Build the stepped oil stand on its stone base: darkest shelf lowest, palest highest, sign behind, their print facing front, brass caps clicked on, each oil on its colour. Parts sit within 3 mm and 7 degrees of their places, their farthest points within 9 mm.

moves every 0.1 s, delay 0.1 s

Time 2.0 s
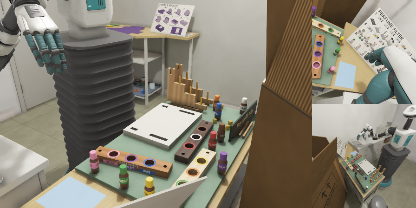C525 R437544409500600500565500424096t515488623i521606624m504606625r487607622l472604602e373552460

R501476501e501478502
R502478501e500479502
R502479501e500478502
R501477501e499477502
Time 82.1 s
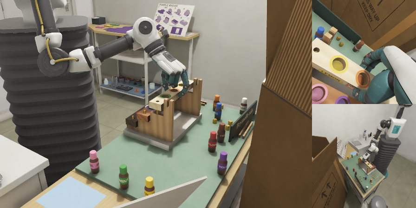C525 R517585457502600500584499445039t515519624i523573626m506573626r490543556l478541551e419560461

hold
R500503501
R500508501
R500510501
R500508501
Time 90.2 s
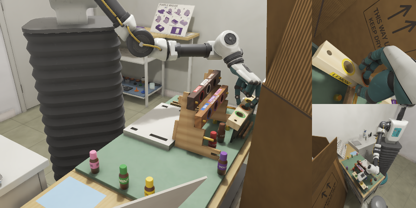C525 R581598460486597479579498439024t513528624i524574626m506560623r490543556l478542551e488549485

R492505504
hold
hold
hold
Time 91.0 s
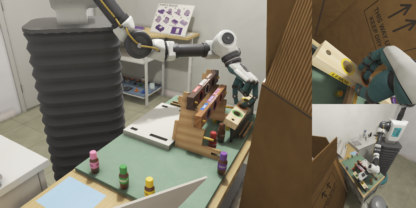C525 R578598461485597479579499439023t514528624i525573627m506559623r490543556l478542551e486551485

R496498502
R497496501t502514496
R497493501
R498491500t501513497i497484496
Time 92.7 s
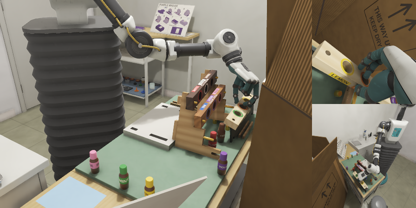C525 R579598461484597480579500439024t515528624i526573627m506560623r490543556l478542551e486550485

hold
hold
hold
R498497501
R497498502t502510498i498489498
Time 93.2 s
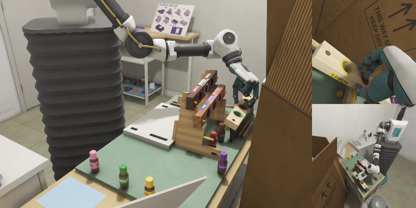C525 R579598461484597480579500439024t514528624i526573627m506560623r490543556l478542551e486550485

R497498502t501503499i499496499
Rt500499500i500501500m500501500
Rt500497500i500503500m500504500
Rt500495500i500505499m500506500
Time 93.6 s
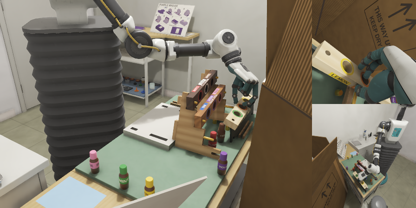C525 R578598461484597479579500439025t514527624i526574627m506560623r490543556l478542551e486551485

Rt500485500i499513498m500518501r500500503l500499504
Rt501487500m500517502r500499503l500499503
Ri498505499r500498507l501498506
Ri499498500m500506501r500499503l500499503
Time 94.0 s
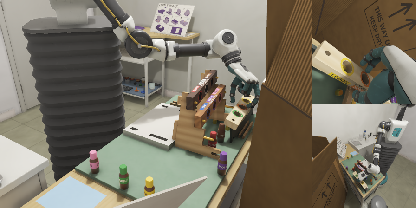C525 R578598461484597479579500439053t515514624i525586625m506577624r490542558l478541554e486550485

Ri499496500l500500503
Rr500500502l500500502
R499497501i500498500
hold
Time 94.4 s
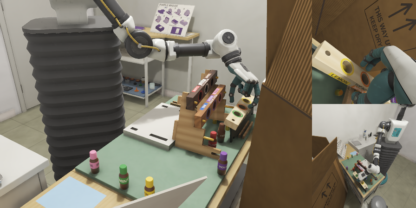C525 R578598461484597479579500439055t515512624i524582625m506581625r490541562l478540558e486550485

R499497500r500500502l501500501
R500497500r500500502
hold
R500497500r500500502l500499501
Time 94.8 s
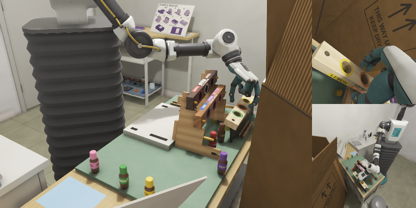C525 R578597461484597479579500439054t515512624i524581625m506581625r490541564l479540559e486550485

R499498498r500499501
R499498497
R498498495
R498498495
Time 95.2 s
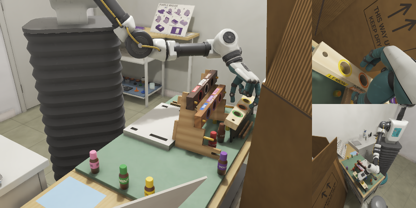C525 R579597460484597480579500439054t515512624i524581625m506581625r490540566l479539560e486550485

R498498496
hold
hold
hold
R500501497504497506500
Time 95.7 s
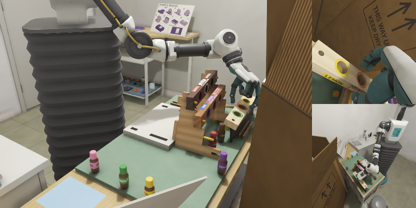C525 R578597459484597480579500439054t515512624i524581625m506581625r490540566l479539560e486550484

R501504493509495512500
R500506491512494515500
R498506494511494514500
R497504498508495510500
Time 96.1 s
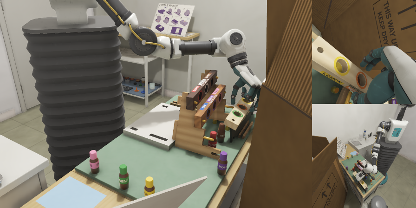C525 R578599457473595488581516444054t515512624i524581625m506581625r490540566l479539560e491547480

R497501500505497507500
R497500502503499503500
hold
hold
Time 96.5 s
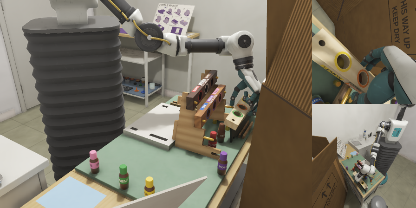C525 R577601456463593494581529449054t515512624i524581625m506581625r490540566l479539560e495543479

Rt500506500i500495500m500495500
hold
Ri500495500
Rt500504500i500495500m500496500
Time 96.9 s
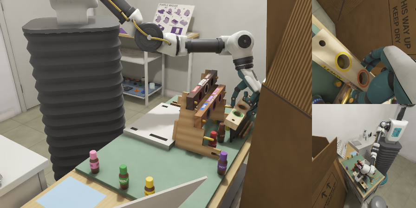C525 R577601456463593495581529450045t515517624i524577625m506577625r490540566l479539560e495543478

Rt500503500i500495500m500496500
Rt500503500i500501500m500496500
Ri500499500m500499500
Rt500510499i499496499m500497499r500501498l500501498
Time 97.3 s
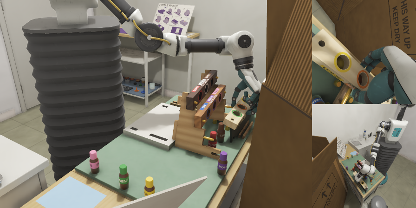C525 R577601456463593495581529449042t515518624i524575625m506574625r490540566l479539560e495543478

Rt501516497i499492499m500494498r500500497l501500497
Rt501516497i499492499m500492498l501501497
Rt501517497i499490499m500491498r500500497l501501497
Rr500500497
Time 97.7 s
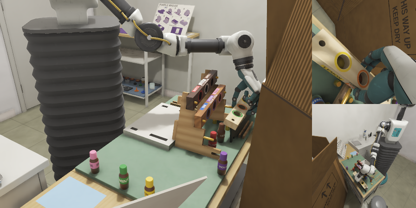C525 R577601456463593495581529450039t515520624i524574625m506574625r491540563l479539557e495543478

Rl500500498
Rr500500497l500500498
hold
Rr500500497l500501498
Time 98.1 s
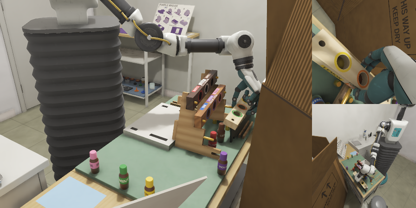C525 R577601456463593495581529449039t515520624i523574626m506574625r491540560l479540554e495543478

hold
hold
R499493500r499501499l500501498
R498486500
R497476495499501500500
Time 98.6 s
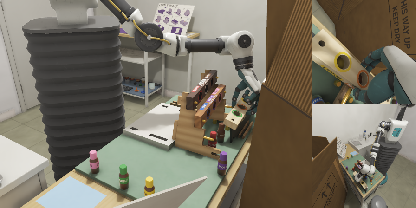C525 R577601456463593495581529449039t515520624i523574626m506574625r490540558l479541552e495543478

R494469489499504499500r500501499
R487466476499509498500
R478469464498512498500
R469474456497515497500r500502499
